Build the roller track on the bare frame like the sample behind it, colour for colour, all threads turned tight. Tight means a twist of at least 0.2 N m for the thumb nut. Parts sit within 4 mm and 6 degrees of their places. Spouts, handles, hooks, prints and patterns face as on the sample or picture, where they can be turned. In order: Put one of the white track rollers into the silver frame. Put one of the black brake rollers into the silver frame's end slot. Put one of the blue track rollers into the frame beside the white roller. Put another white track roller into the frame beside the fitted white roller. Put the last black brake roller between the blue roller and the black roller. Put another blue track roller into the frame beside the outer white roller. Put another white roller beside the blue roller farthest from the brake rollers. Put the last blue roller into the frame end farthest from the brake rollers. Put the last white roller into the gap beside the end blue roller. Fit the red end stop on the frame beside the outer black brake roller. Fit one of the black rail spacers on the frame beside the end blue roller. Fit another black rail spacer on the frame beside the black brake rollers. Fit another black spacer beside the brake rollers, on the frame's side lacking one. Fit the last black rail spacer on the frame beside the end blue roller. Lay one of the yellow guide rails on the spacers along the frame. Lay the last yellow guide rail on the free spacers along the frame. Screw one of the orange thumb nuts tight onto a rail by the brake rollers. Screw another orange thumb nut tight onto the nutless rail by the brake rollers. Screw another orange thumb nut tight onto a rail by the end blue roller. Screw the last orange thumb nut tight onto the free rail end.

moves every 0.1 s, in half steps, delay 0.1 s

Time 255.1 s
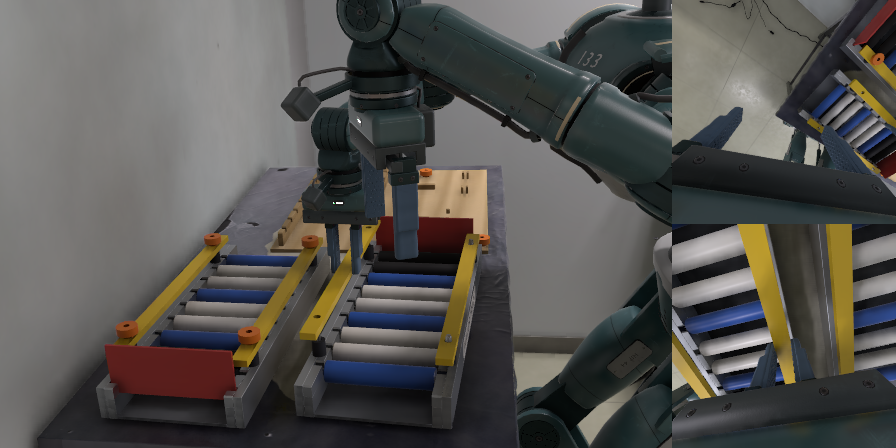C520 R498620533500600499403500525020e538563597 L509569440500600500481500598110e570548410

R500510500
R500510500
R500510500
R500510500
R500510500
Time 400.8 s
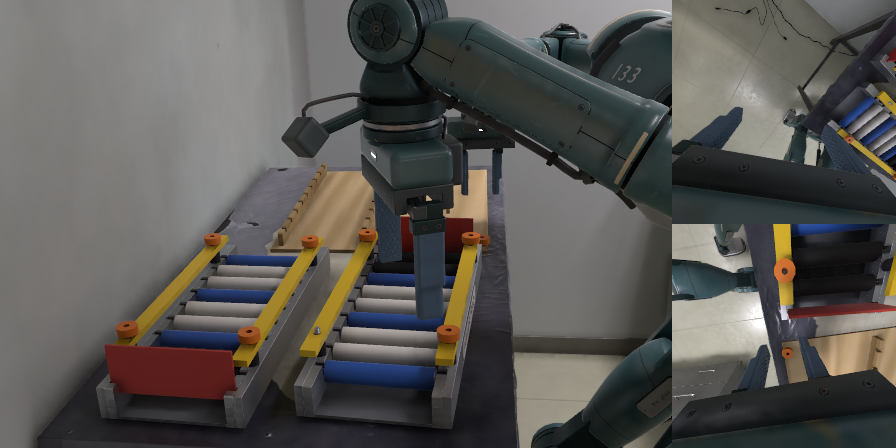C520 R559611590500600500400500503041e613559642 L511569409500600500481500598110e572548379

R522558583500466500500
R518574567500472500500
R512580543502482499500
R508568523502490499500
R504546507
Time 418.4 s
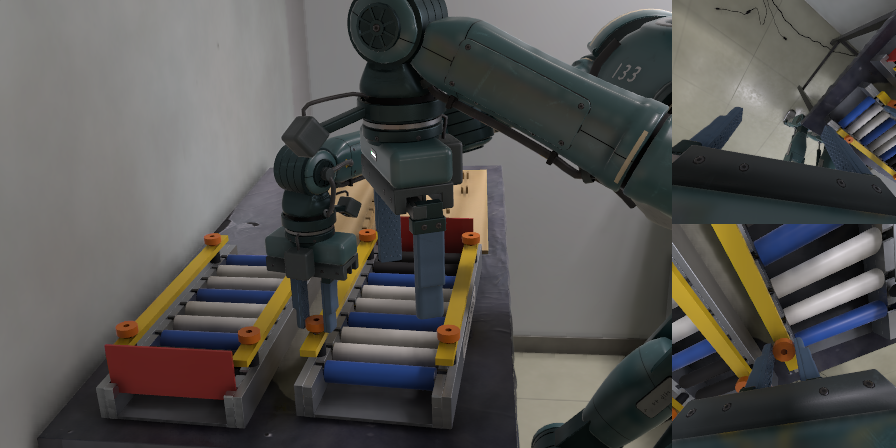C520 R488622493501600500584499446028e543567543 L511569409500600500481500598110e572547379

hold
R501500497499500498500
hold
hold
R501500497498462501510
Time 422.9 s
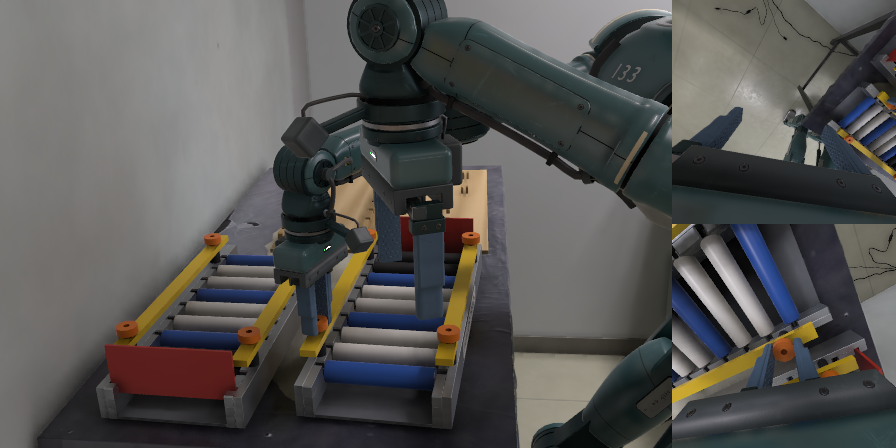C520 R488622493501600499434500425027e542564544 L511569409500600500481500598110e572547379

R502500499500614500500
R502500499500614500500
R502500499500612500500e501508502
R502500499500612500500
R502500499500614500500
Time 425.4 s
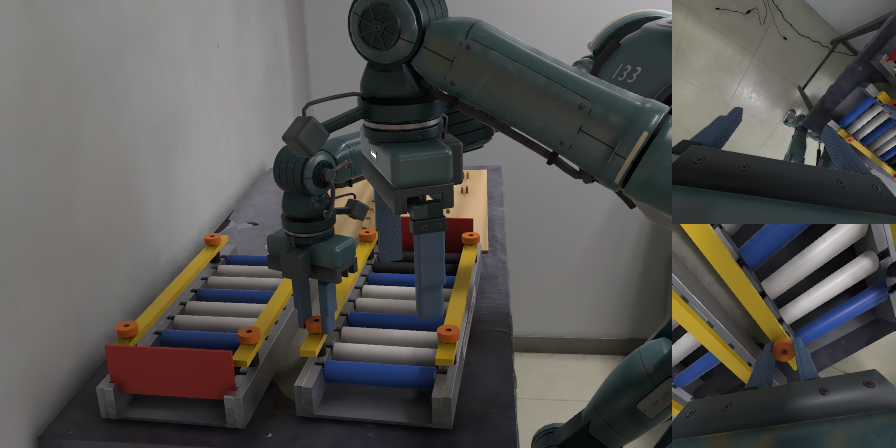C520 R488622493501600499582499443026e543567543 L511569409500600500481500598110e572548379

R501500497500464500510
R501500497498426501509
R501500497498400501500
R499498503500390500500
R501498502500386500500
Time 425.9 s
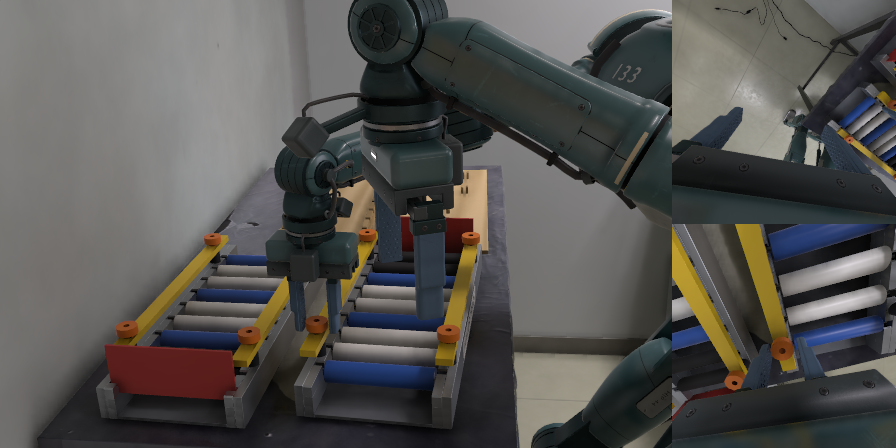C520 R488622492501600499600499493035e543567544 L511569409500600500481500598110e572548379

R500500500500388500500
R498502501500388500500
R500500500500386500500
R500500500500386500500
R500500500500388500500
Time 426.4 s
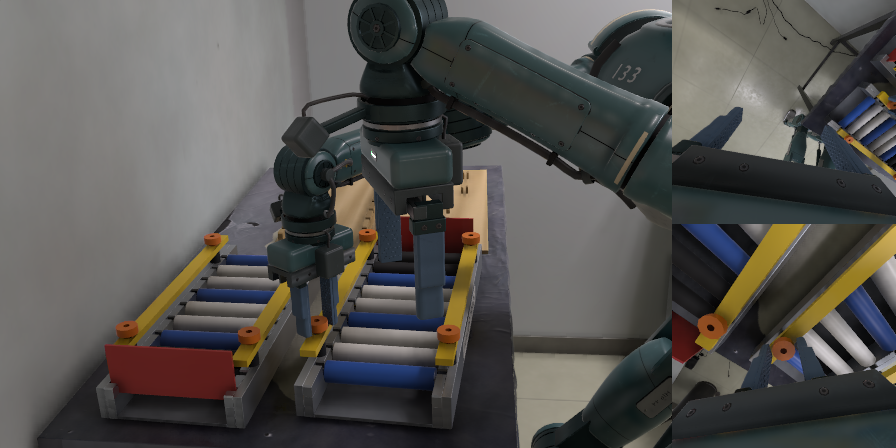C520 R488622493501600499558500581035e543566544 L511569409500600500481500598110e572548379

R500500500500388500500
R500500500500386500500
R500500500500386500500
R500500500500386500500
R500500500498386501500
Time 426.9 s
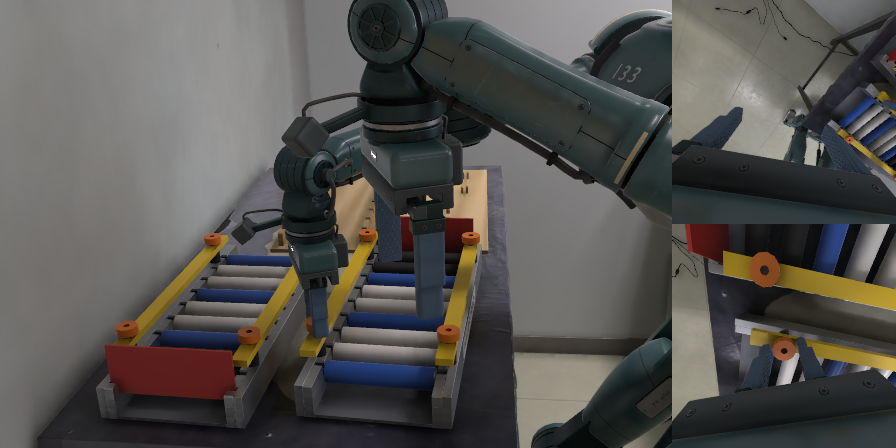C520 R488622493501600499462501592035e543565544 L511569409500600500481500598110e572548379

R500500500498388501500e499508503
R500500500500388500500
R500500500500386500500
R500500500500386500500
R500500500500388500500
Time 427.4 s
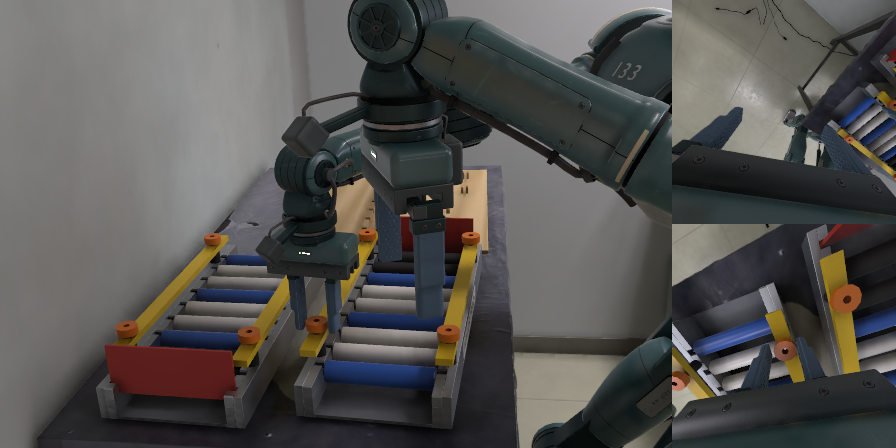C520 R488622493501600499401501515035e543565544 L511569409500600500481500598110e572547379

R500500500500388500500
R500500500500386500500
R500500500500386500500
R500500500500388500500
R498500501500388500500
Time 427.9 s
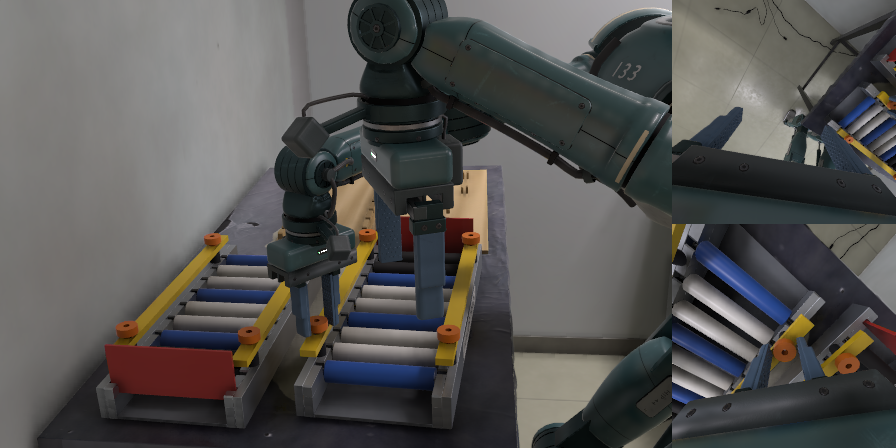C520 R488622493501600499435500424035e543564544 L511569409500600500481500598110e572547379

R498500501500386500500
R500500500500386500500
R502500499500388500500
R500500500500396500500
R500500500500410500500
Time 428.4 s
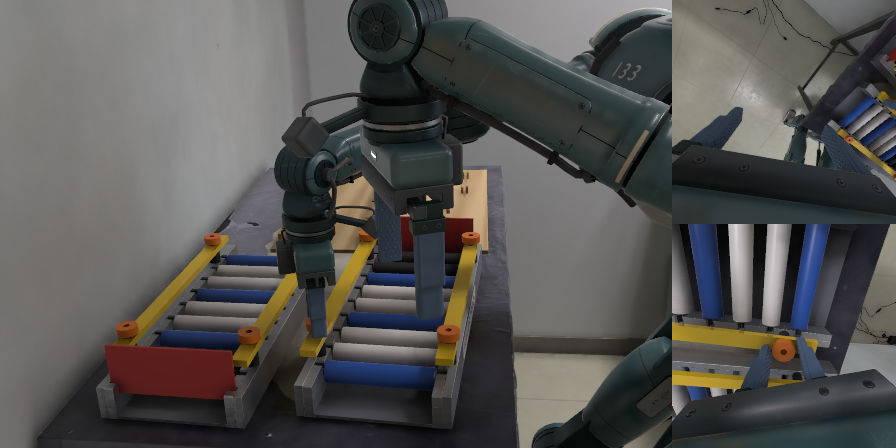C520 R488622493501600499538499407035e542564544 L511569409500600500481500598110e572547379

R500500500500446500500
R500500500500486500486
R500500500500532500500
R500500500500570500500
R502500499500596500500
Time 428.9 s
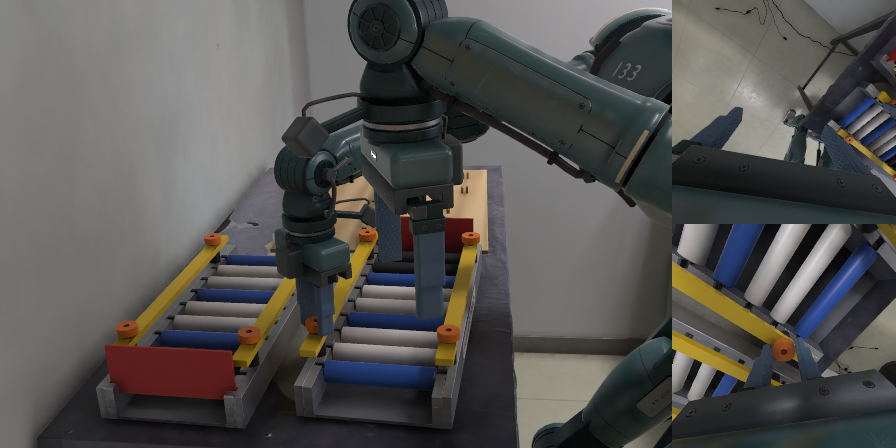C520 R488622493501600499545499411028e542563544 L511569409500600500481500598110e572547379

R502500499500608500500
R502500499499612498500
R502500499500614500490
R502500499500614500500
R502500499499614498500e502512499
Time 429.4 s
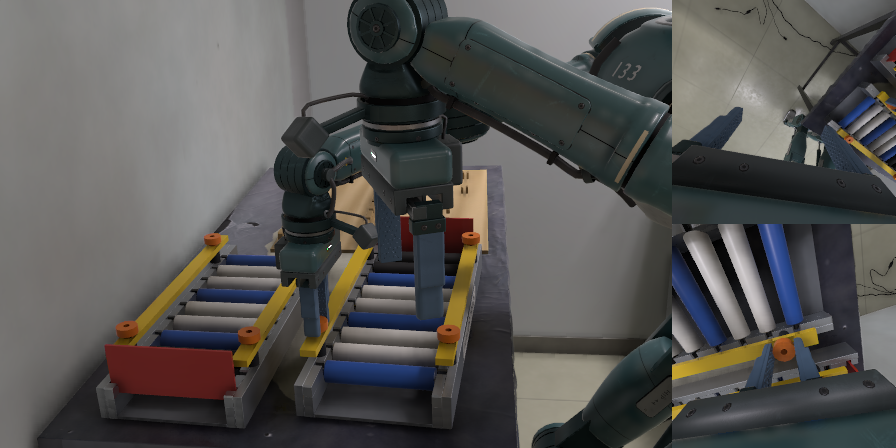C520 R488622493500600499451500413028e542564544 L511569409500600500481500598110e572547379

R502500499500612500500
R502500499500612500500
R502500499499614498500
R502500499500614500500
R502500499500612500500
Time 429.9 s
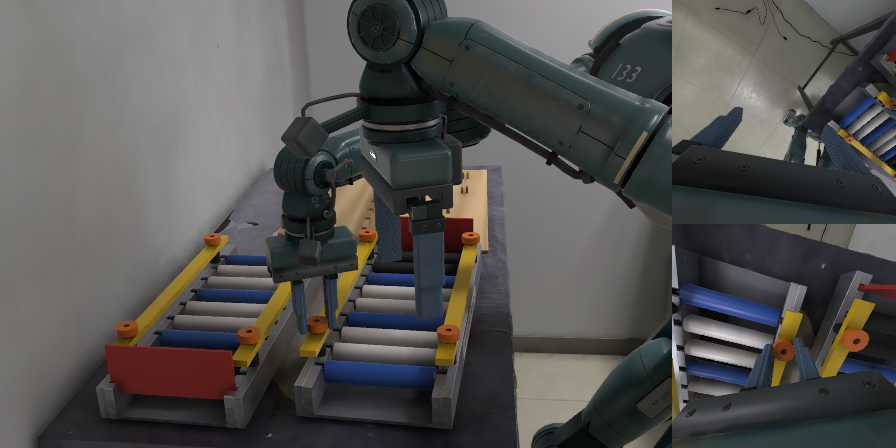C520 R488622493501600499400501496028e543565544 L511569409500600500481500598110e572547379

R502500499500612500500
R502500499500614500500
R502500499500614500500
R502500499500612500500
R502500499500612500500
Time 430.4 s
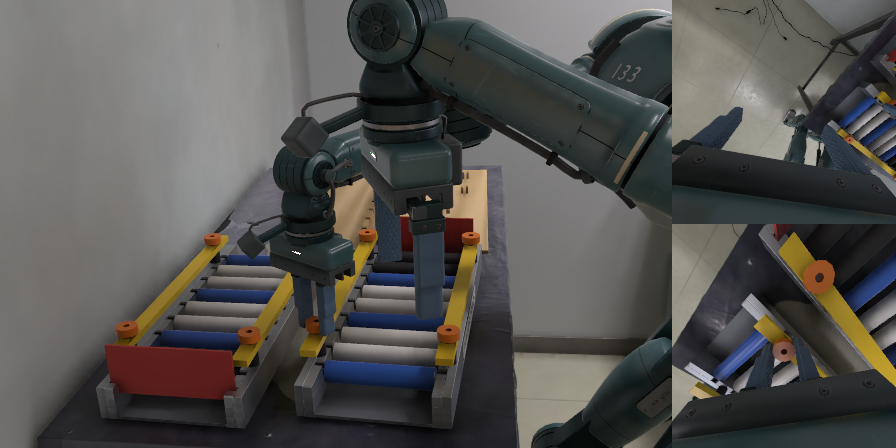C520 R488622493501600499444501583028e543566544 L511569409500600500481500598110e572547379

R502500499500614500500
R502500499500614500500
R502500499500612500500
R504500498500612500500
R504500498500614500500
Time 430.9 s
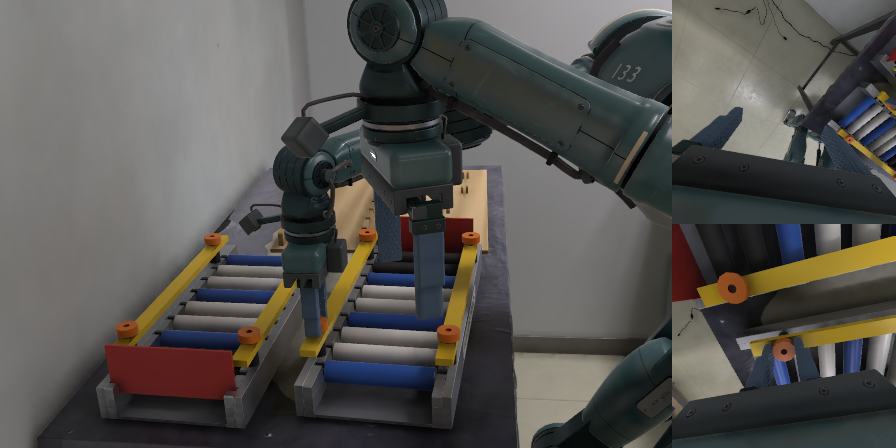C520 R488622493501600499541501591028e543566544 L511569409500600500481500598110e572547379

R504500498500614500500
R504500498500614500500
R504500498500612500500
R504500498500612500500
R504500498500612500500
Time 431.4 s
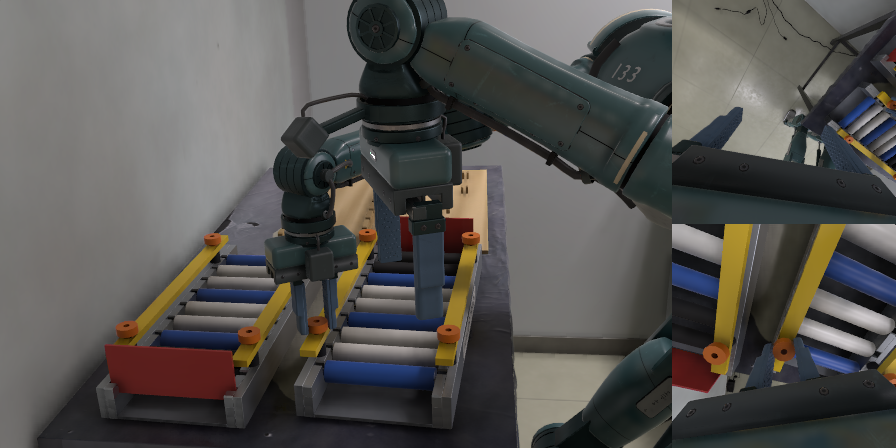C520 R488622493501600499599499513028e543567544 L511569409500600500481500598110e572547379

R501500497500604500500
R501500497500590500500
R502500499500556500500
hold
hold
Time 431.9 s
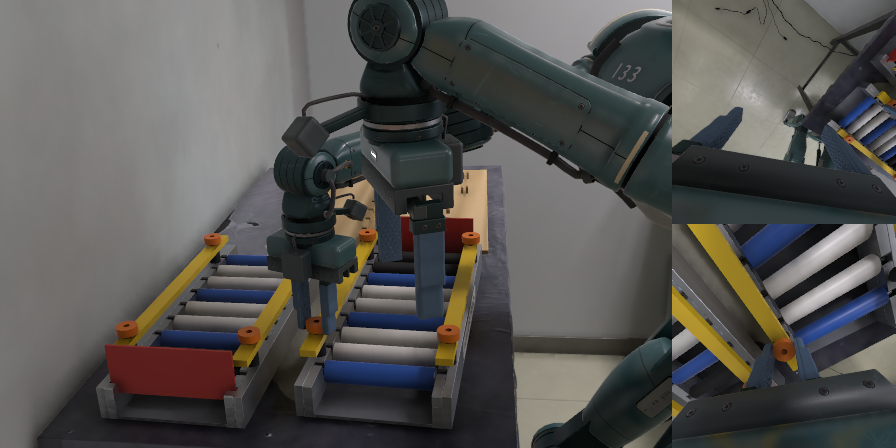C520 R488622493501600499582499443028e543567544 L511569409500600500481500598110e572547379

hold
R501500497500462500510
R501500497500426500507
R502500499500400500500
R499500503500392500500
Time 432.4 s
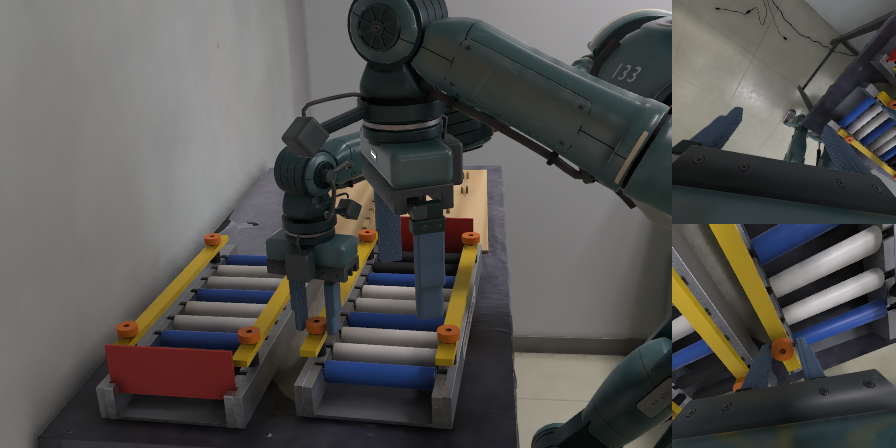C520 R488622492501600499596499473035e543567544 L511569409500600500481500598110e572547379

R498500501500388500500
R498498501500388500500e502502499
R500500500500386500500
R500500500500386500500
R500500500498386501500
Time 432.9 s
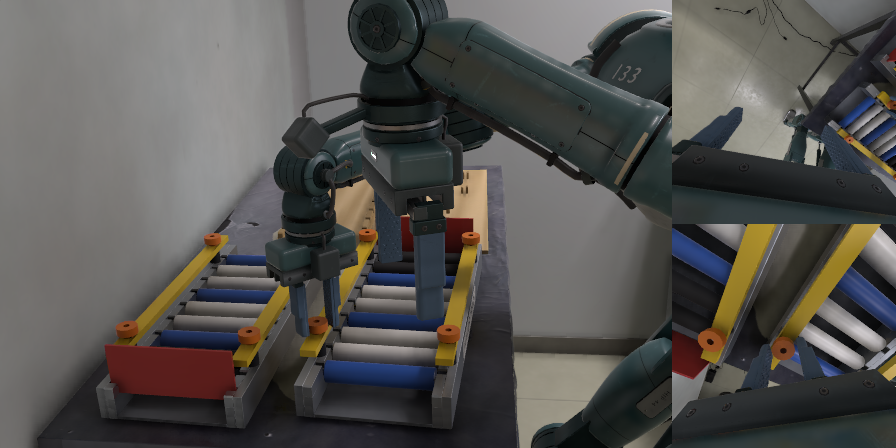C520 R488622493501600499566500575035e543567543 L511569409500600500481500598110e572548379

R500500500498386501500
R500500500500388500500
R500500500500386500500
R500500500500386500500
R500500500500388500500
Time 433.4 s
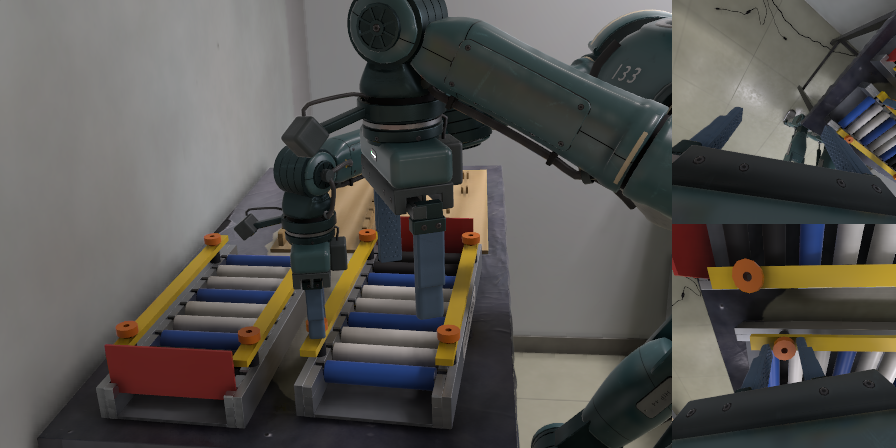C520 R488622493501600499480501598035e543566544 L511569409500600500481500598110e572548379

R500500500500388500500
R500500500500386500500
R500500500498386501500
R500500500498386501500
R498500501500386500500
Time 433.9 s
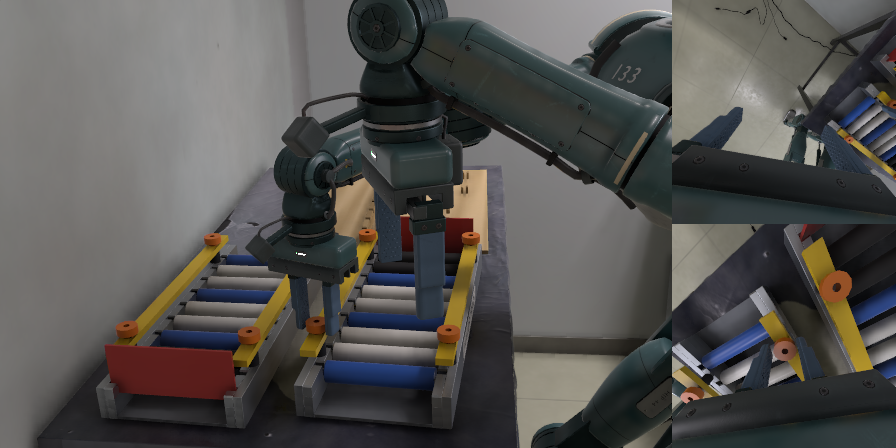C520 R488622492501600499406501535035e542565545 L511569409500600500481500598110e572548379

R500500500500386500500
R502500499500388500500
R500500500500388500500
R500500500500386500500
R500500500500386500500
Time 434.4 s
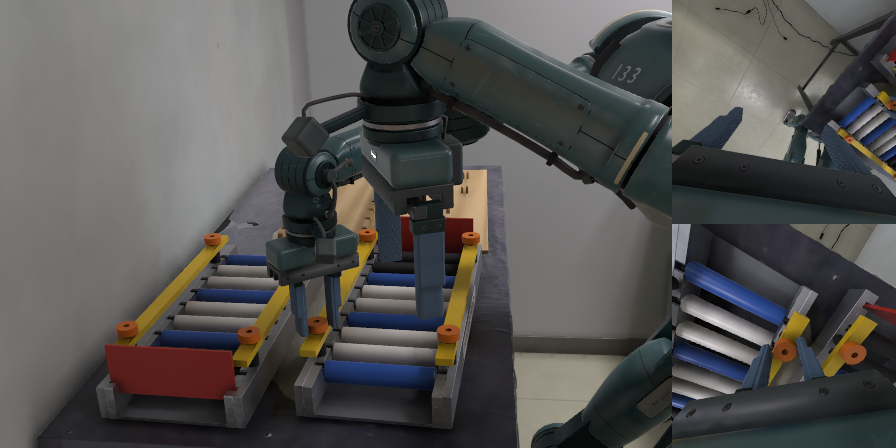C520 R488622493501600499421500438035e542564544 L511569409500600500481500598110e572548379

R500500500500386500500
R500500500500388500500
R500500500500388500500
R500500500500388500500
R500500500500396500500
